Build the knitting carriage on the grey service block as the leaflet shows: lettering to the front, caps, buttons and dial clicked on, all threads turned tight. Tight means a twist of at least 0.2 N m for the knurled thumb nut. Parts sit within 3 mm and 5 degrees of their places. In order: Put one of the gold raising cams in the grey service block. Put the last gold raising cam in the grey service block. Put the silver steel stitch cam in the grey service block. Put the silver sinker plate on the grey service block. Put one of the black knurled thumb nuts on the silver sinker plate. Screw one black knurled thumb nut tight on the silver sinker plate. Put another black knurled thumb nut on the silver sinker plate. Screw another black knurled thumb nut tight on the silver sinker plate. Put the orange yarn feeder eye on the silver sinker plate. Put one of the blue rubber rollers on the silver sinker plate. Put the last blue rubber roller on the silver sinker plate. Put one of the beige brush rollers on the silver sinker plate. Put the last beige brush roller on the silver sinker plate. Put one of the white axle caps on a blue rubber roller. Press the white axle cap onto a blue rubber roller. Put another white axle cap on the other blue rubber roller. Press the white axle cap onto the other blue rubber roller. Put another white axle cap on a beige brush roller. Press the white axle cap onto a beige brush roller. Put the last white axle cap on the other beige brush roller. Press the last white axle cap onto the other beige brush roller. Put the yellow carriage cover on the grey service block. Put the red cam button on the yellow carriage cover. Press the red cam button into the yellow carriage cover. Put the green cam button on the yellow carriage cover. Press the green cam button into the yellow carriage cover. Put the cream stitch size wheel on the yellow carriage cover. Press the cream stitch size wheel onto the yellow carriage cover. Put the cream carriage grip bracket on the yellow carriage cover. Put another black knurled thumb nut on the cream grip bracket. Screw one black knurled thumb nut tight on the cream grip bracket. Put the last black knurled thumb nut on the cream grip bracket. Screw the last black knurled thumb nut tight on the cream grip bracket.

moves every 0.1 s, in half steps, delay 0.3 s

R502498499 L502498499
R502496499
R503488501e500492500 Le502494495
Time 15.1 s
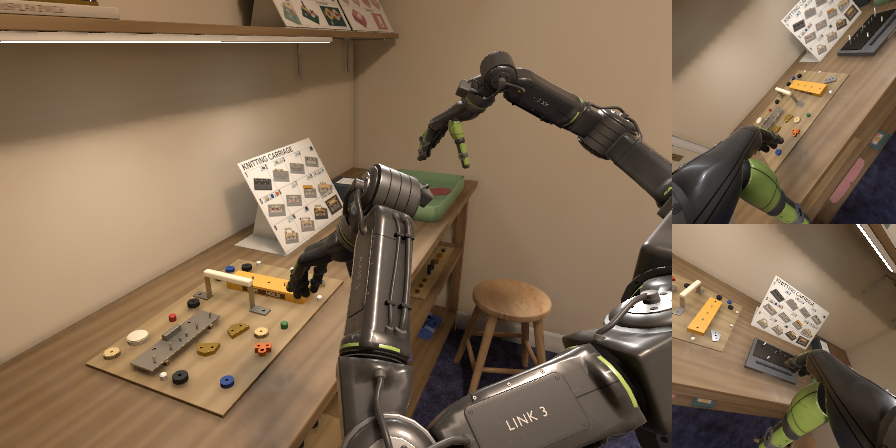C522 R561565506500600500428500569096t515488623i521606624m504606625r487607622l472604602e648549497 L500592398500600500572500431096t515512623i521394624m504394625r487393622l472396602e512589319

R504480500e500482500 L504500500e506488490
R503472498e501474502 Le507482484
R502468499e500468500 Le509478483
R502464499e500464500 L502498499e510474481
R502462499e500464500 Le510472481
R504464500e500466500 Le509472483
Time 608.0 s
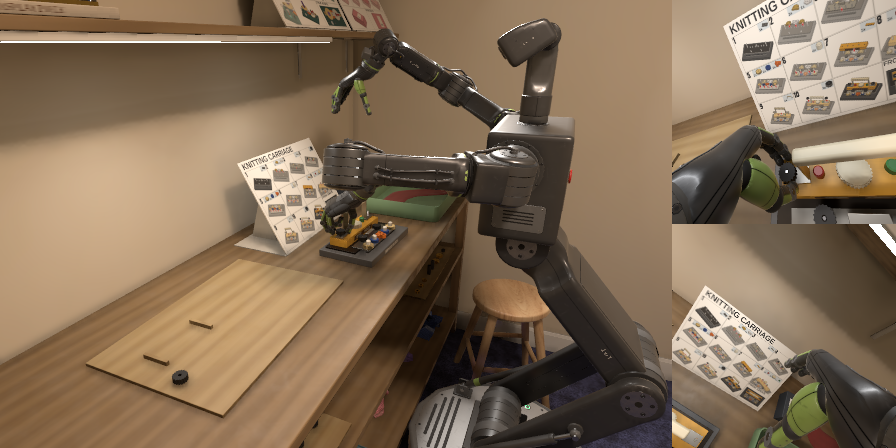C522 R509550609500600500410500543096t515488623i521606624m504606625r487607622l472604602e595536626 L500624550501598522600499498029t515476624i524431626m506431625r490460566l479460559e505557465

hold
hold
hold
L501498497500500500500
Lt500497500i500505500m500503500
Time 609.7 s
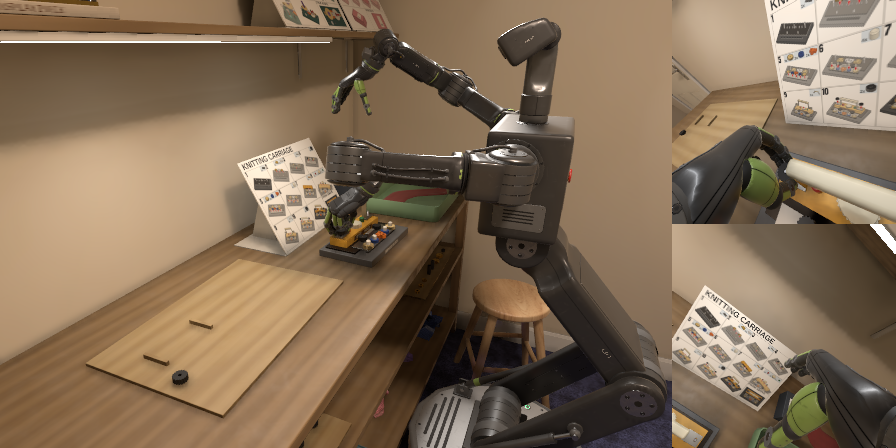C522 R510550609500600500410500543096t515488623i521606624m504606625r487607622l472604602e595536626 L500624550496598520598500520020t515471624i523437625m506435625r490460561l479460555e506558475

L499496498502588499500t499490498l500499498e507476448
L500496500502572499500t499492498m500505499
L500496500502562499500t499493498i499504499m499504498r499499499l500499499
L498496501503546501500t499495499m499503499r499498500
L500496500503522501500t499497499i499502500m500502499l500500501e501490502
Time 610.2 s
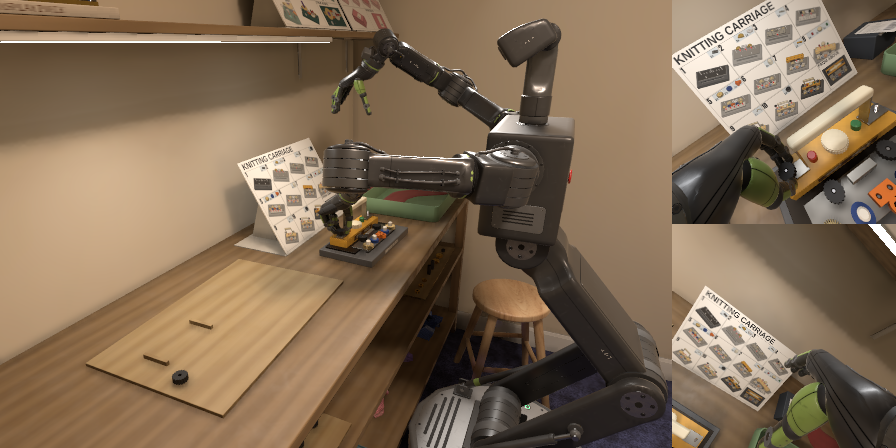C522 R509550609500600500410500543096t515488623i521606624m504606625r487607622l472604602e595536626 L500624550513598515577499436020t516470624i524437625m507435625r490459557l479459552e506554454

Lr500500502l501501502
Lr500501503
Lt499497499l501501502
Lt499498500i500501500m500501500r500500501l500500501
Lt500499500i500499500m499500500r500500498l500499499
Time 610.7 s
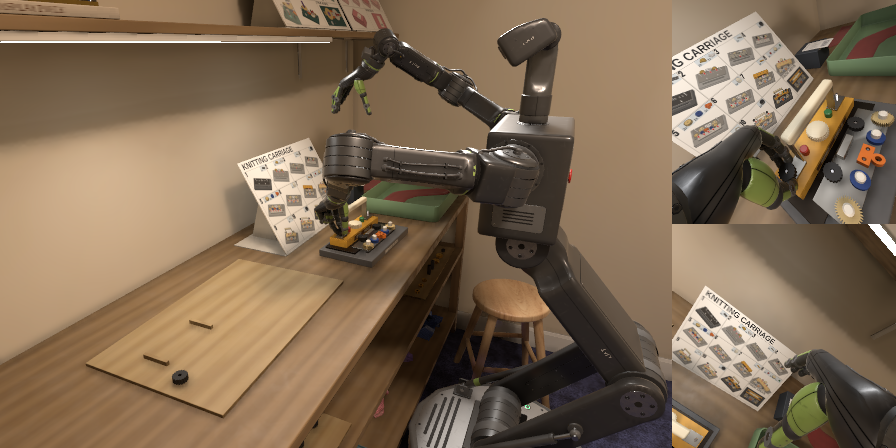C522 R509550609500600500410500543096t515488623i521606624m504606625r487607622l472604602e595535626 L500624550517598511551500414021t516472624i524436626m506435625r490458557l478459552e507551452

Lt500502500i500498500m500498500l500500499
Lt500504500i500496500m500495500l500500499
Li500496500r500499499
Lt500502500i500495500m500498500r500500501l500500501
L502498499i500497500r500502503l501501504
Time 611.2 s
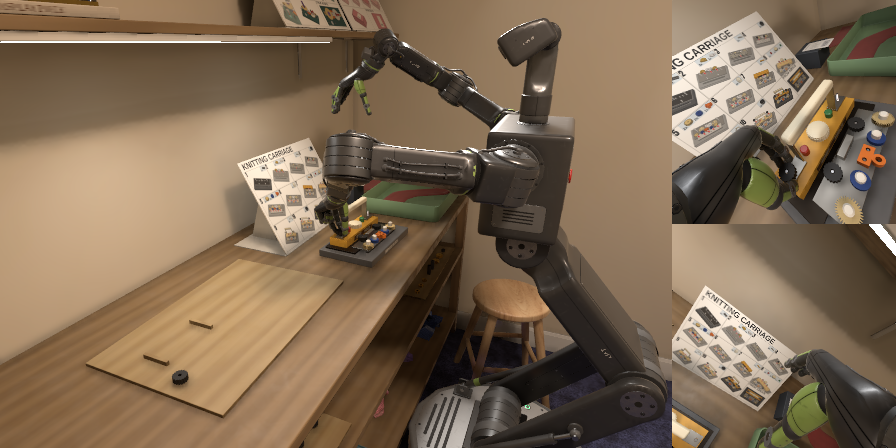C522 R509550609500600500410500543096t515488623i521606624m504606625r487607622l472604602e595535626 L500624550518598511552500414024t516473625i524435626m506434625r490459558l478459553e507551452

Li500499500r500501506
L503500498500486500500t499500500l500500503e499508498
L505500497497462499500r500500504l500500502
L505498497499444498500l500500502
L503496498500430500500r500500502
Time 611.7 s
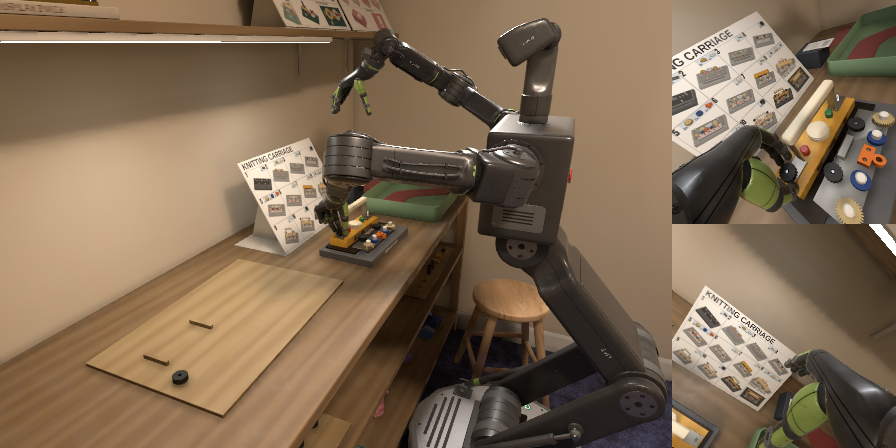C522 R509550609500600500410500543096t515488623i521606624m504606625r487607622l472604602e595535626 L500624550518598511553500415030t516476624i524430626m506431625r490460562l479460556e507551452

L504498500499414503500
L503498501499404503500r500500501l500501501e495510576
L503500501500400500500
L503498501500400500500e505512603
L504500500498400501500
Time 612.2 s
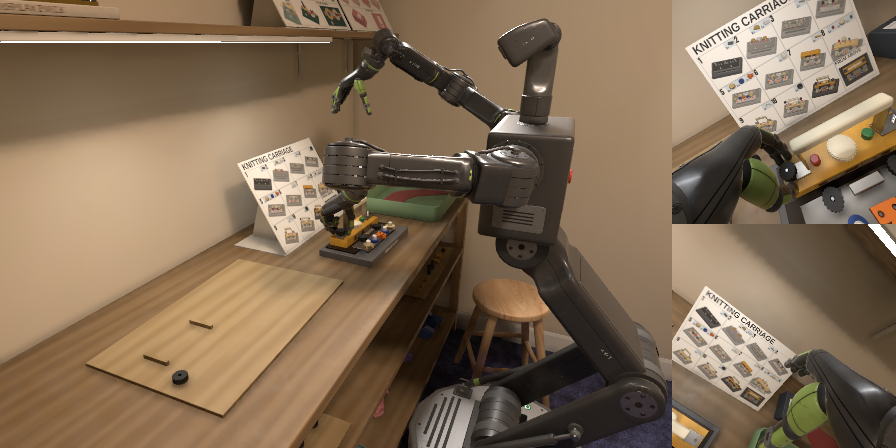C522 R509550609500600500410500543096t515488623i521606624m504606625r487607622l472604602e595536626 L500624550508598519593500463030t515476624i524430626m506431625r490460565l478460558e505555457

L504498500498420501500e514516586
L506500499497458499500
hold
hold
hold
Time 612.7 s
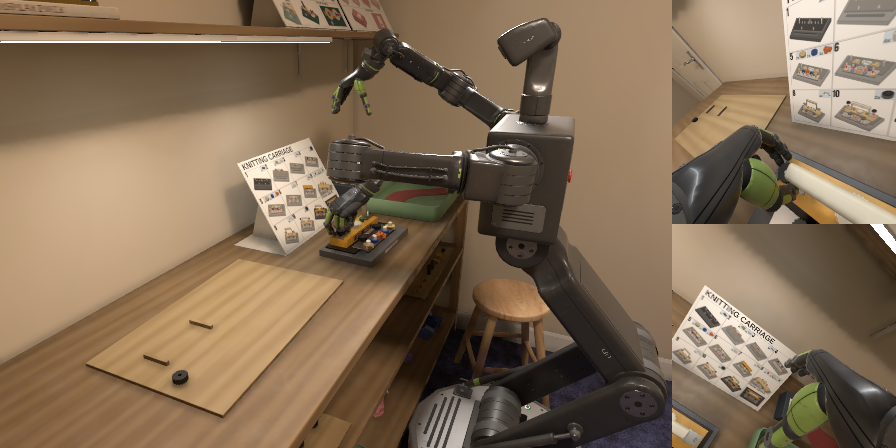C522 R509550609500600500410500543096t515488623i521606624m504606625r487607622l472604602e595535626 L500624550491598519590500543030t515476624i524430626m506431625r490460566l478461559e507559480

hold
Lt500495500i500505500m500505500
Lt501490498i499506499m500504499l501500500
L501498497t500496500i500504500m500503500
Lt501491498i499506499m500504499r500500499l501500499
Lt501485495i499508497m500508497r500500497l500500497
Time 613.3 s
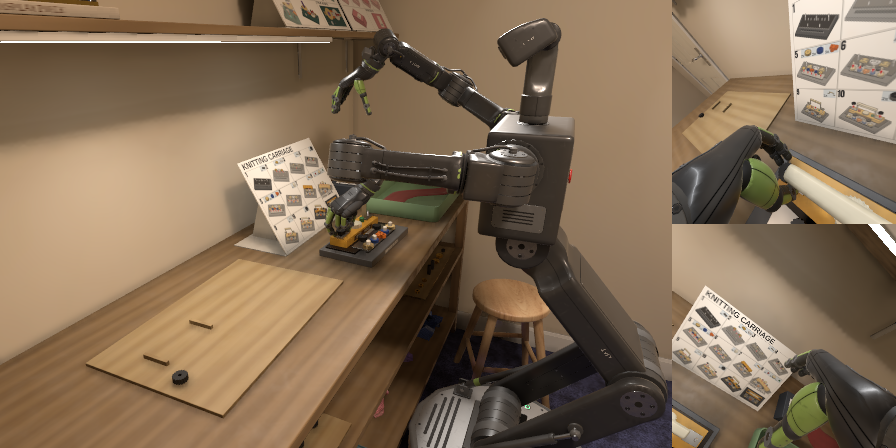C522 R509550609500600500410500543096t515488623i521606624m504606625r487607622l472604602e595536626 L500624550490598518589500545028t515475624i524431626m506432625r490460566l478461559e507559482

Lt502482494i499509497m500509496l501500497
L501498497500504500500t501485496i499506498m500507497r500500497
L501498497500538500500i499507498r500500497l501499498
L498498497502576499500l500500498e488484424
L498496497502594499500t500486496i499507498r500500497l500500498
L498496497502600499500t500488497i500505499m499506499r500500497l500500498e496488402
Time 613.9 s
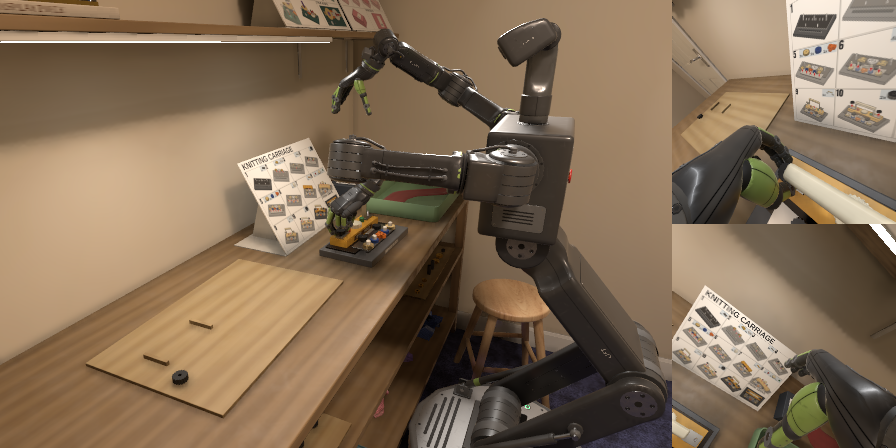C522 R510550609500600500410500543096t515488623i521606624m504606625r487607622l472604602e595536626 L501624550492598518591500541019t515470624i523437625m506435625r490460562l479461556e507559482

L499498498502602499500t500490497m499505499l500499498
L499498498503598501500t500491498i500504499r500499498l500499498e505488424
L499498498503584501500t499493498m500503499r500499498e508474452
L499498498502570499500t499494499i499503499l500499499
L500498500500562500500t499495499i499503499m501502499r499498499
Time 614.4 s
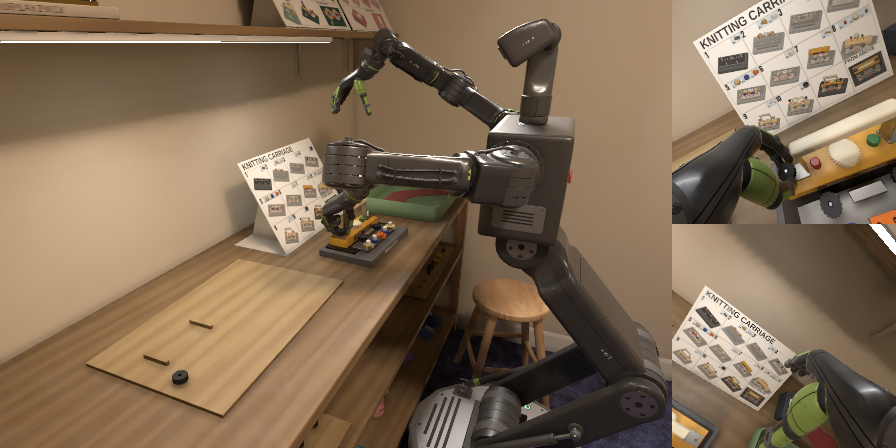C522 R509550609500600500410500543096t515488623i521606624m504606625r487607622l472604602e595536626 L500624550510598518589499455019t516471624i524437625m506435625r490460559l479460553e505555459

L498496501503544501500t499496499r499498500l500499501
L500496500503520501500r500499501l500500501
Li500502500r500500502l500500502
Lt499494498
Lt499493498i499503499m500503499l501500500
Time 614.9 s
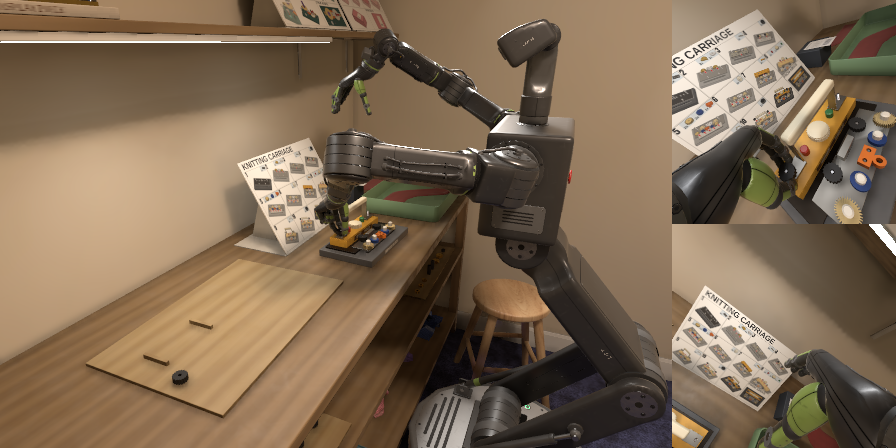C522 R509550609500600500410500543096t515488623i521606624m504606625r487607622l472604602e595536626 L500624550518598511552500414021t516472624i524436625m507435625r490458557l478459552e507550453

Lt499497499i500502499m500502499r500500499l500500499
Lt500501500i500499500m500499500
Lt500503500i500497500m500497500
Lt500504500i500496500m500496500
hold
Li500497500m500499500r500500502l500500502
L503500498499484498500r500502503l501501504
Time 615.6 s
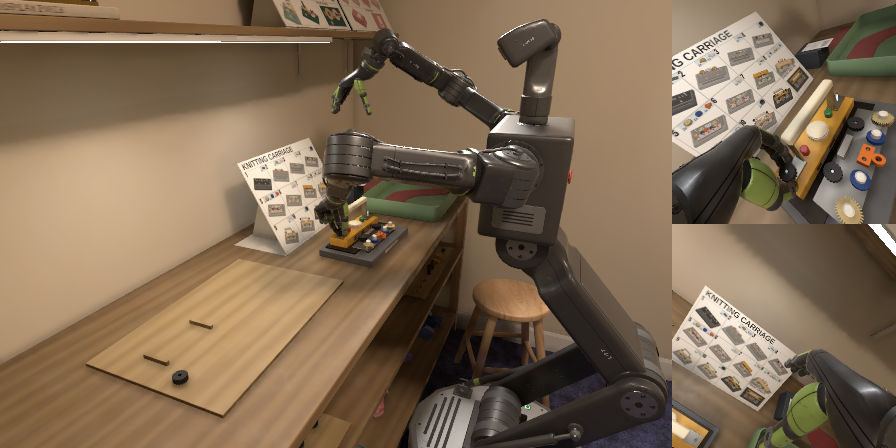C522 R509550609500600500410500543096t515488623i521606624m504606625r487607622l472604602e595536626 L500624550518598511551500414025t516474624i524434625m507433625r490458558l478459552e507550452

L504500495499458498500r500503504l500500503
L505500497498440501500r500502504l501502503
L503498498498428501500r500500502l501502503
L504498500500414500500r500500502l501501503
L504498500500404500500r500500502e494510572
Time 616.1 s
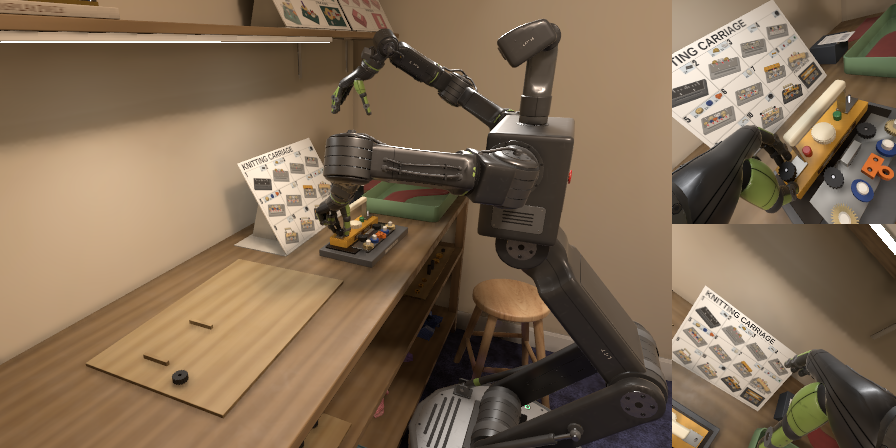C522 R509550609500600500410500543096t515488623i521606624m504606625r487607622l472604602e595536626 L500624550516598514568499426030t515476624i524431625m507431625r490461561l478459556e507551452

L504500500498398501500r500500502
L504500500498398501500l500500501e505510603
L504500500498400501500r500499501
L504498500498424501500r500499501
L506500499497462499500
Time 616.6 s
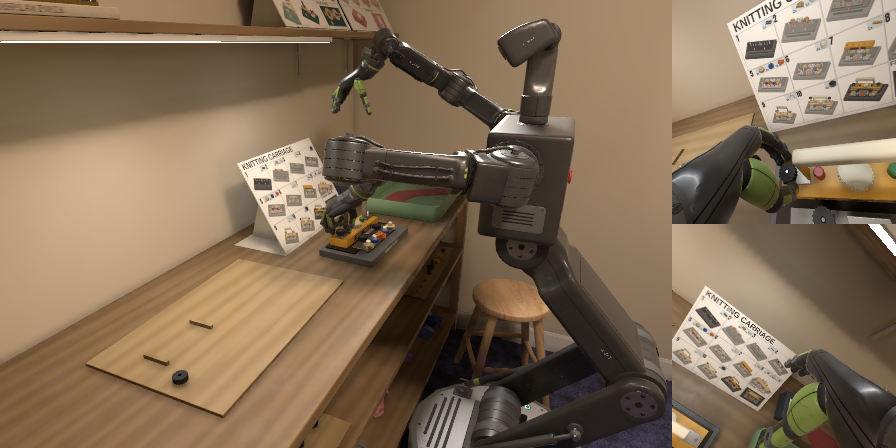C522 R509550609500600500410500543096t515488623i521606624m504606625r487607622l472604602e595536626 L500624550500598521600500502030t515476624i524431625m507431625r490461565l479461559e505555467

L503500496
hold
L501498497500500500500
hold
hold
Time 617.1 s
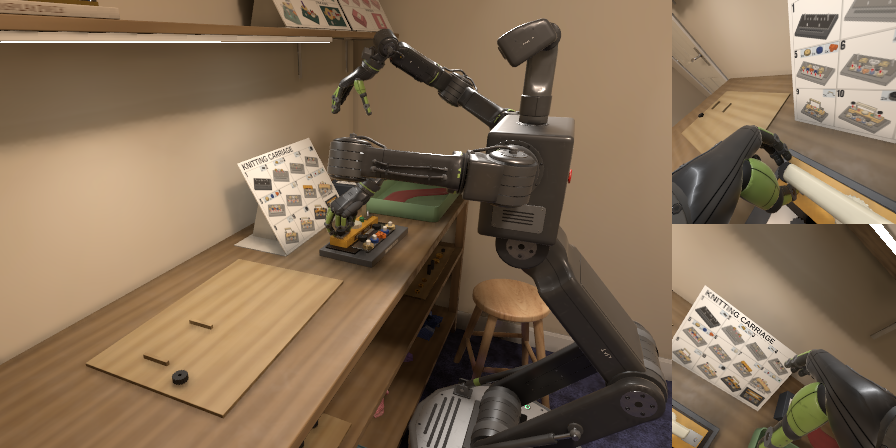C522 R510550609500600500410500543096t515488623i521606624m504606625r487607622l472604602e595536626 L501624550491598519589500545030t515476624i524431625m507431625r490460566l479461560e507558482

Lt500496500i500505500m500504500
L501498497
Lm500504500
Lt500497500
Lt501487496i499506498m499506497r500500498l500500498
Lt502477492i498511496m499510495r500500497l501500497
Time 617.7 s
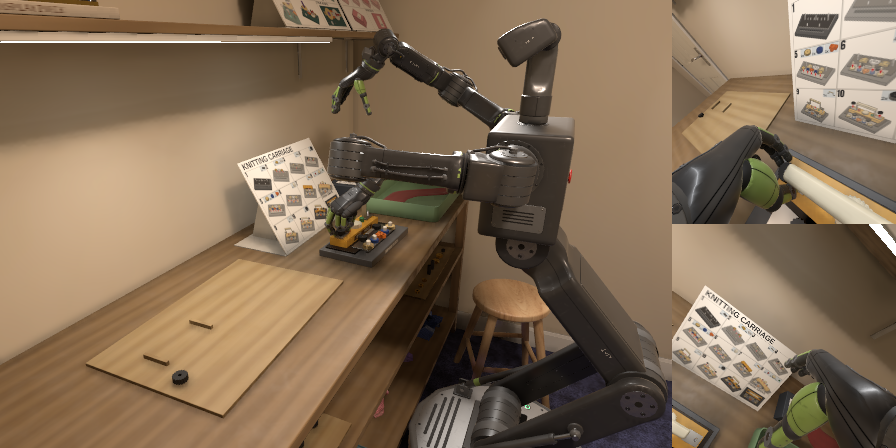C522 R510550609500600500410500543096t515488623i521606624m504606625r487607622l472604602e595536626 L500624550491598518589500545024t516473624i524434625m507434625r490460566l479461560e507558482

L501498497500522500500m499510495
L498498497500562500500t501480493m500510496r500500497l501499497e490480441
L498496497502590499500t500481494m500510497r500500497
L500496496502600499500i499508498l500500498e492484399
L498496497502600499500t500482494m500509497r500500497l500500498
L499496498502600499500t499484495i499507498m500508497l500500498e503492416
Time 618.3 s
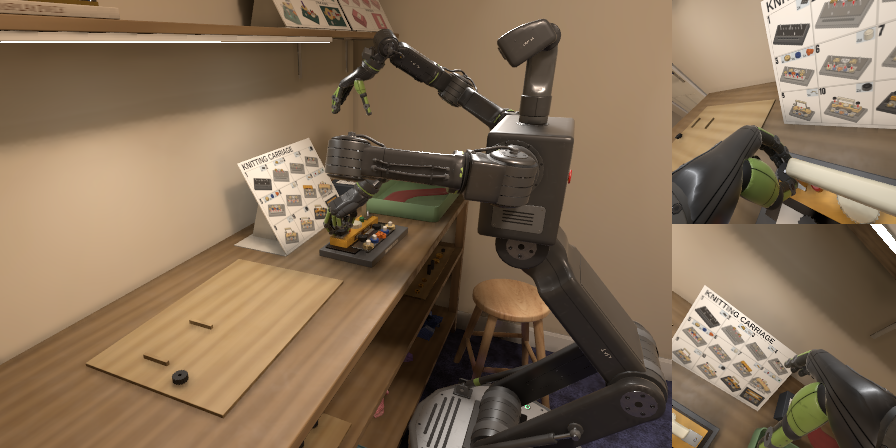C522 R510550609500600500410500543096t515488623i521606624m504606625r487607622l472604602e595536626 L500624550499598520600500507018t517470624i523437624m506436624r490460562l479460556e506555472

L499498498503592501500t498487496i499506498m500506498r500499497l500499498e506488437
L499496498503574501500t498489497i499505499m500505499l500499498e508472468
L499496498502562499500t498491498i499504499l500499498
L497496499503554501500t498492498r499499498
L497496499503532501500t498493498i499504499m500505498l500499499
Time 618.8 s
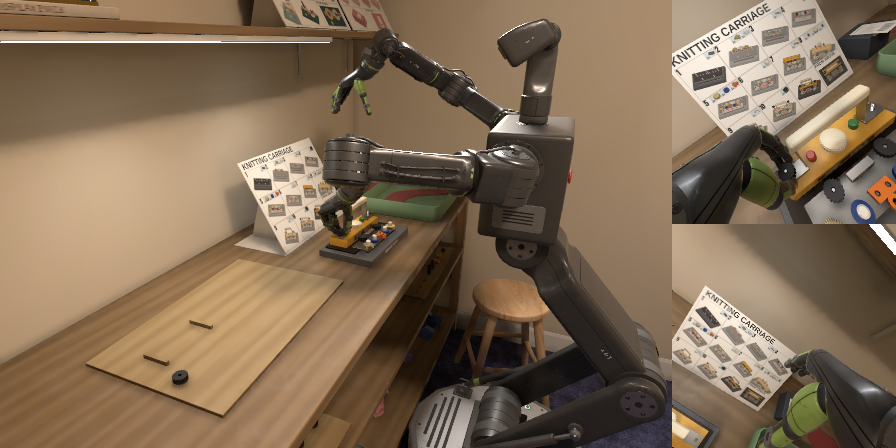C522 R509550609500600500410500543096t515488623i521606624m504606625r487607622l472604602e595536626 L500624550515598514571499430019t516470624i524437625m506435625r490459558l479459553e506551454

Lt498493498i500503499m500503499r499499499
Lt498494498i500502499r500498499
Lr500499500
Lt498496499i500502500m500502499
Lt500499500i500501500m500501500r500501500
